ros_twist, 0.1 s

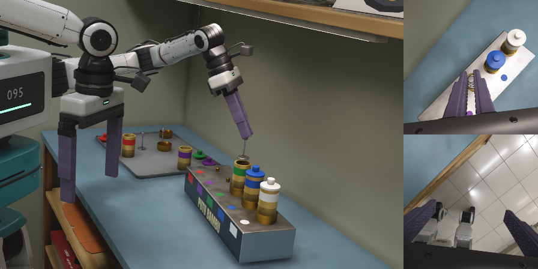R 424 -121 260, 0 0 -100, 0 -100 0, 128. L 556 386 256, 48 4 -88, 7 -100 0, 11. Base. Camera 911 -870 637, -34 89 -29, 92 38 9

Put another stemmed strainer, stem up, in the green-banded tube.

right_twist: {linear: {x: 0.000, y: 0.000, z: 0.000}, angular: {x: 0.00, y: 0.00, z: 0.00}}
right_gripper: {position: 0.128}
left_twist: {linear: {x: 0.001, y: -0.004, z: -0.029}, angular: {x: 0.00, y: 0.00, z: 0.00}}
left_gripper: {position: 0.000}
cmd_vel: {linear: {x: 0.000, y: 0.000}, angular: {z: 0.00}}
